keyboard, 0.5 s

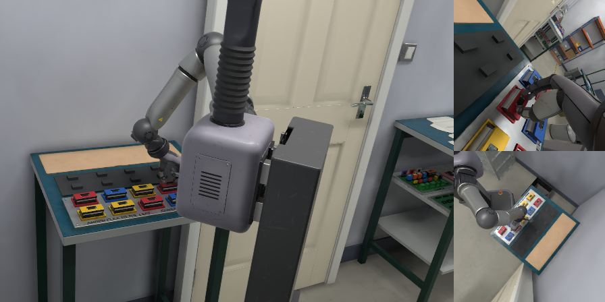R -75 730 1339, 0 100 -1, 88 0 48, 22, tips 13 22 104, 20 57 105, 5 57 105, -9 34 54. Base. Camera 1626, 6 41 91, 99 -13 0

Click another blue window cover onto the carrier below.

> d29 r7 s54
